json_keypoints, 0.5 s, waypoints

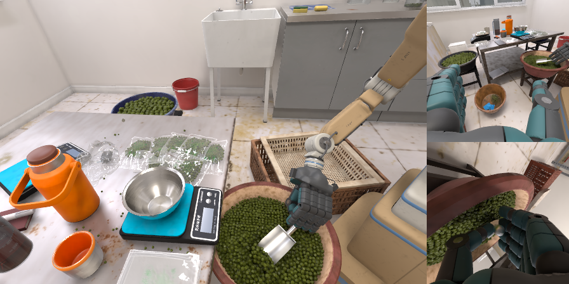R 370 -282 460, 71 37 -60, 15 75 64, 9, tips 0 -22 179, 43 12 183, 14 12 183, -14 12 183, -43 12 183. L 625 356 680, 42 -86 -28, -91 -42 -8, 156, tips 0 97 180, 43 -93 183, 14 -93 183, -14 -93 183, -43 -93 183. Camera 788 -114 1096, -43 -66 -61, -81 58 -6
{"right": {"points": [285.0, -326.7, 531.5, 368.1, -293.0, 450.5, 372.5, -271.5, 469.0], "thumb": [0.0, -22.1, 178.8], "index": [42.7, 12.4, 182.7], "middle": [14.2, 12.5, 182.8], "ring": [-14.2, 12.4, 182.7], "little": [-42.7, 12.4, 182.7]}, "left": {"points": [574.7, 459.0, 713.7, 545.1, 318.8, 673.2, 705.0, 392.2, 686.5], "thumb": [0.0, 96.6, 180.2], "index": [42.7, -93.4, 183.4], "middle": [14.2, -93.4, 183.4], "ring": [-14.2, -93.4, 183.4], "little": [-42.7, -93.4, 183.4]}}

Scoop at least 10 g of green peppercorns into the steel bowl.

{"right": {"points": [258.6, -322.6, 541.1, 359.4, -288.8, 484.6, 359.2, -273.0, 497.2], "thumb": [0.0, -1.1, 170.9], "index": [42.7, 3.3, 178.7], "middle": [14.2, 2.4, 177.7], "ring": [-14.2, 0.4, 176.7], "little": [-42.7, 3.3, 178.7]}, "left": {"points": [574.5, 459.1, 713.7, 545.1, 318.9, 672.9, 704.9, 392.4, 686.5]}}
